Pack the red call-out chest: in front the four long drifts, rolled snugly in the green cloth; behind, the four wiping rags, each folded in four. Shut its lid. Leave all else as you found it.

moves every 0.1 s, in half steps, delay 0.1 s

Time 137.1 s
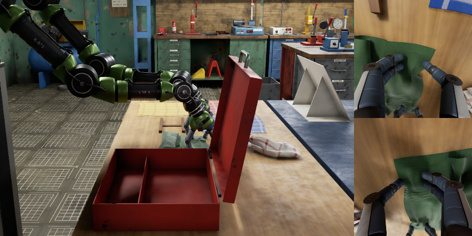C516 R520635611500600500400500501037t500473645i512527646m488527647e418566596 L519635660500600500600500498037t500528645i512473647m488473647e418566680

Lt500495500m500505500
R496506499t500505500i500495500m500495500 Lt500495500i500505500m500505500
Ri500495500m500495500 Lt500495500i500505500m500505500
Rt500504500i500495500m500495500 Lt500495500i500505500m500505500
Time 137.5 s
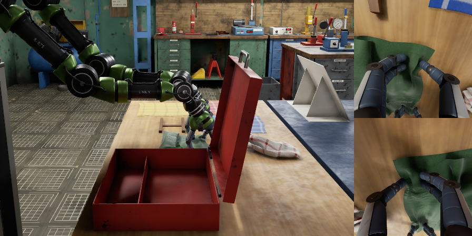C516 R520635611500600500400500501027t500478645i512522647m488523647e418566596 L520635660500600500600500498026t500522645i512479647m488479647e418566680

Rt500504500i500495500m500495500 Lt500495500i500505500m500505500
Rt500504500i500495500m500495500 Lt500496500i500505500m500505500
Rt500504500i500495500m500495500 Lt500496500i500505500m500505500
Rt500504500i500495500m500495500 Lt500496500i500505500m500505500
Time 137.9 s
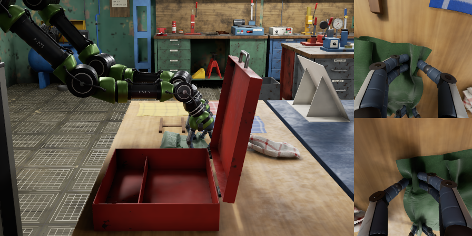C516 R520635611500600500400500501018t500483645i512517647m488519647e418566596 L519635659500600500600500498015t500516645i512484647m488484647e418566680

Rt500504500i500495500m500495500 Lt500496500i500505500m500505500
Rt500504500i500495500m500495500 Lt500496500i500505500m500505500
Rt500504500i500495500m500495500 Lt500496500i500505500m500505500
Rt500504500i500495500m500495500 Lt500496500i500505500m500505500
